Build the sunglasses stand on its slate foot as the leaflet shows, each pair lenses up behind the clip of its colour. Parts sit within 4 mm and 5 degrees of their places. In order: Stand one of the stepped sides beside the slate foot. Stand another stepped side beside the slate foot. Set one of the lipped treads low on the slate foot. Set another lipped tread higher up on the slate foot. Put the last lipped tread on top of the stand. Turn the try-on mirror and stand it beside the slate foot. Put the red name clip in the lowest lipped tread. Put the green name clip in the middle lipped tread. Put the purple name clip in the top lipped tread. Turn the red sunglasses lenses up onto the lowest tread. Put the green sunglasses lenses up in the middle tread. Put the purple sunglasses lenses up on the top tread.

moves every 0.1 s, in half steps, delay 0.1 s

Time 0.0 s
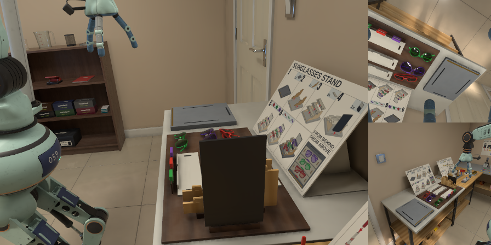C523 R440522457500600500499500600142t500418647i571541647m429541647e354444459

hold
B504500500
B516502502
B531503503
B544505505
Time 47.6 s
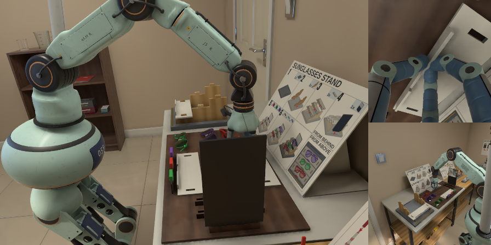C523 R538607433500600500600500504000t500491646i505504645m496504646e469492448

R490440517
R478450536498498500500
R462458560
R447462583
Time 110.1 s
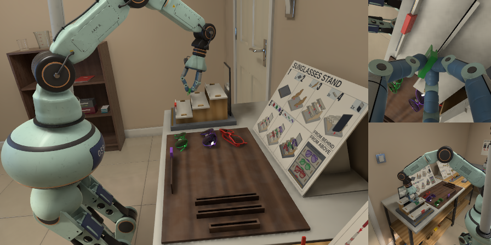C523 R499583535469594483595532501003t500488645i505506644m495506643e455483502

R500500498512500501500
R500500496516500500500
R500498496518500500500
R500498496516500500500
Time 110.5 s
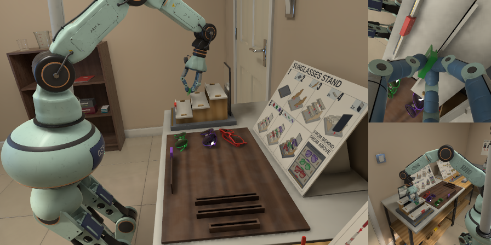C523 R499583535469595491595532503003t500488645i505506644m495506643e455481499

R500498496516500500500
R500500496516500502500
R500500498514500501500
R500500498510500499500
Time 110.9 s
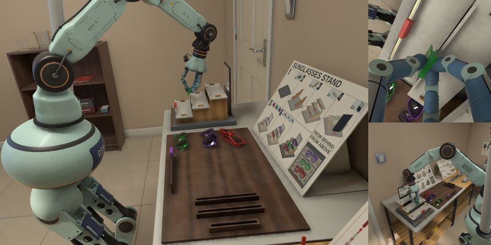C523 R499583535468595504595532508003t500488645i505506644m495506643e455478494

R500500500506500499500
hold
R500500500
hold
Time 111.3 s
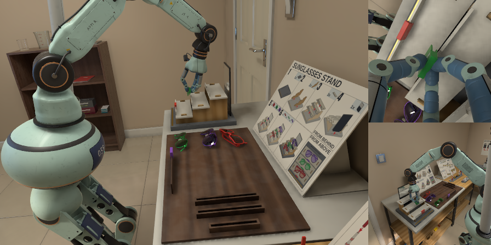C523 R499583535468595508595531509003t500488645i505506644m495506643e454477493

hold
R500500500500500498500
R500500500501502494500
R498500500499502488500
R498500498499502486500
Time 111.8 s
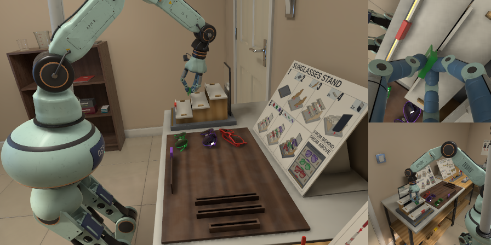C523 R499583535471596508596528508003t500488645i505506644m495506643e454476493

R498498498499502486500
R498500498501502486500
R500500500501502488500
R500500500499502490500
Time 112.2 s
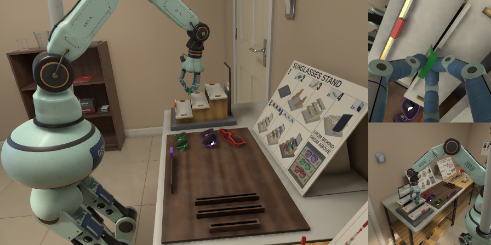C523 R499583534482598509598518507003t500488645i505506644m495506643e450472492

R500506500
R500512500500500498500
R502516500
R502516500
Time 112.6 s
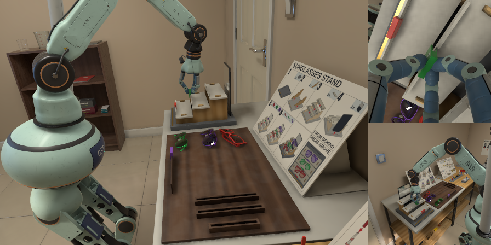C523 R499585535485599509599514507003t500488645i505506644m495506643e449471492

R502512500
R504506500
R502506500
R500512500
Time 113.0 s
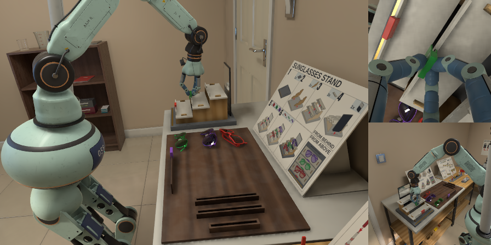C523 R500587535485599509599514507003t500488645i505506644m495506643e450472493

R500516500
R498520500
R498520500
hold
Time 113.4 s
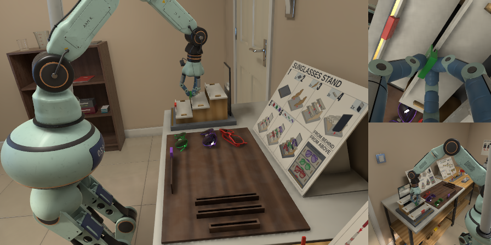C523 R499587534486599509599514507003t500488645i505506644m496506643e450472493

hold
R500508500
R500496500
R500484502500500500500
R498474500502500498500
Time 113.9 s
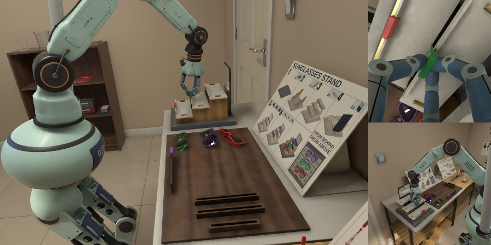C523 R500586535485599509599514507003t500488645i505506644m495507643e449472492

R496480498506498499500
R494492497508496499500
R498500498506496499500
hold
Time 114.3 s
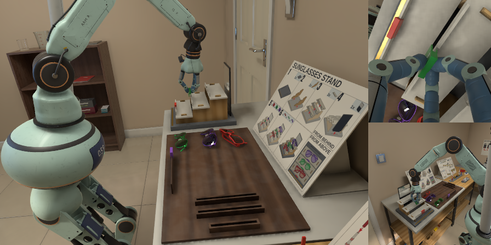C523 R499583534486598513599512509003t500488645i505506644m495507643e447469490

hold
hold
R500498502506502501500
R502498502512502501500
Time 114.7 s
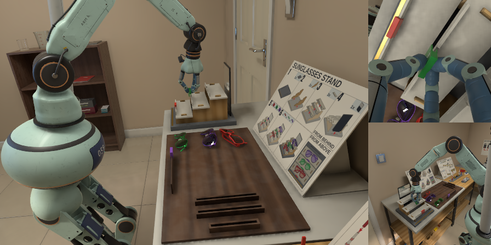C523 R499583534486598515599512509003t500488645i505506644m495507643e447469490

R502504500
R500512500504500500500
R500516500
R500516500
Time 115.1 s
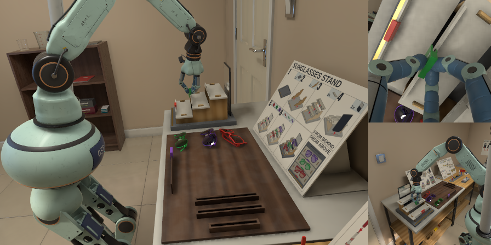C523 R499585535486597519599512510003t500488645i505506644m495507643e448469489

R502510498
R504506498
R504508500
R500512500
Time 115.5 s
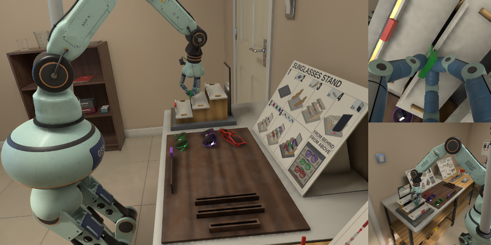C523 R500587535486597519599512510003t500488645i505506644m495507643e450471489

R498514500
R498518500
R498518500
R498518500
hold
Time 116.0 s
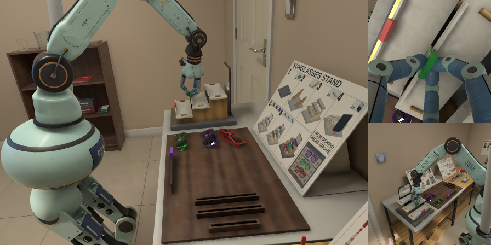C523 R500587535486597520599512509003t500488645i505506644m496506643e450471490

hold
R498506500
R498494500
R498482500
R498474500502500500500
R498482498506502501500
